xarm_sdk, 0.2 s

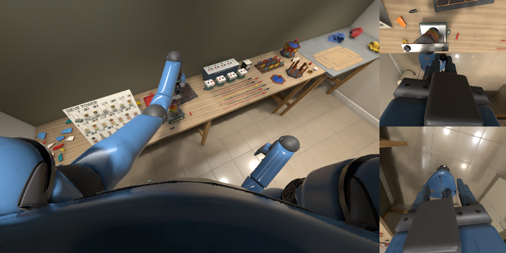R 317 -416 168, 0 0 -100, -65 -76 0, 69. L 695 108 292, 0 0 -100, 28 -96 0, 17. Base. Camera 97 3 909, 48 2 -88, 5 -100 0
right.set_servo_cartesian([316.9, -415.9, 167.9, 179.9, 0.1, -40.2])
right.set_gripper_position(621)
left.set_servo_cartesian([694.8, 108.1, 291.7, -179.8, 0.0, 16.3])
left.set_gripper_position(150)
base.move(0.0, 0.0, 0.0)

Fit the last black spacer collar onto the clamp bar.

right.set_servo_cartesian([316.2, -415.8, 168.2, 179.9, 0.1, -40.2])
left.set_servo_cartesian([693.5, 107.9, 285.2, -179.9, 0.0, 16.4])
left.set_gripper_position(0)
base.move(0.2, 0.0, 0.0)
